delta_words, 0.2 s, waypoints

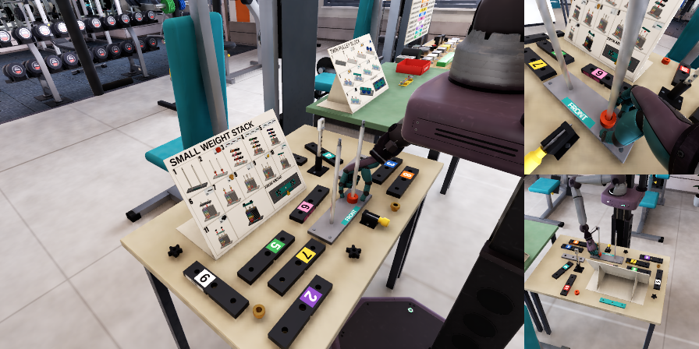R 262 611 764, -15 89 -44, -94 2 34, 30, tips 15 16 124, 14 79 126, 6 44 74, -10 40 66, -21 39 60. Base. Camera 640, -3 56 83, 100 5 0

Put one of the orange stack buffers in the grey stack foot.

R right 2 up 36 away 4 tipaway 0 open 1t500499500i500500500m500500500r500502499l500500500 B500500500
